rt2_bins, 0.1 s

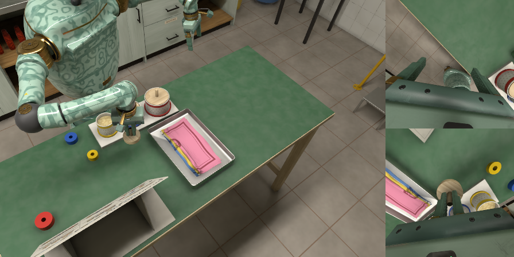R 497 -247 978, 0 -1 -100, -81 -58 1, 13. L 450 330 1016, 18 3 -98, 17 -99 0, 110. Base. Camera 996 -743 1905, -26 54 -80, 87 49 5

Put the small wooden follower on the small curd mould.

0 116 130 129 128 128 128 240 128 128 128 128 128 128 0 128 128 128
